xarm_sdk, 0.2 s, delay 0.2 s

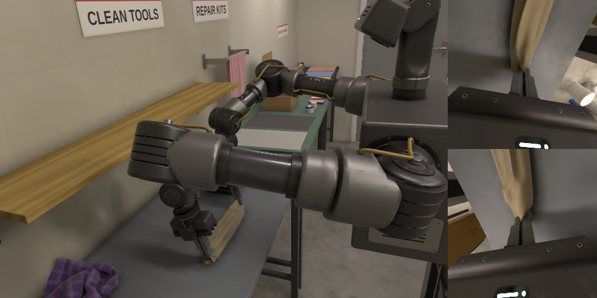R 498 -144 38, -25 10 -96, 97 1 -25, 3. L 494 125 38, -24 -10 -97, -97 -1 24, 3. Base. Camera 128 759 637, 38 -84 -38, -92 -38 -8
right.set_servo_cartesian([498.0, -143.5, 37.9, -165.7, -5.9, 89.4])
right.set_gripper_position(21)
left.set_servo_cartesian([494.5, 124.7, 37.8, 165.9, -5.6, -87.9])
left.set_gripper_position(20)
base.move(0.0, 0.0, 0.0)

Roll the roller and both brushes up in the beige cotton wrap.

right.set_servo_cartesian([499.1, -143.3, 35.5, -165.1, -5.4, 89.2])
right.set_gripper_position(3)
left.set_servo_cartesian([495.1, 124.9, 36.0, 165.3, -5.5, -87.8])
left.set_gripper_position(0)
